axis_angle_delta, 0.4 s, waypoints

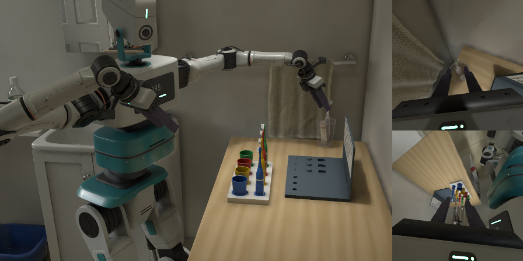R 322 -164 376, 12 68 -72, -99 17 -1, 46. L 424 784 181, 28 43 -86, 83 -56 -1, 40. Base. Camera 1112 -1115 816, -55 76 -35, 82 58 -4

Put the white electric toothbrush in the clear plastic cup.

right position: 0.0 0.0 0.0
left position: -1.8 -3.0 7.3; rotation: -0.80 0.60 0.02 0.2
base: 0.0 0.0 0.0
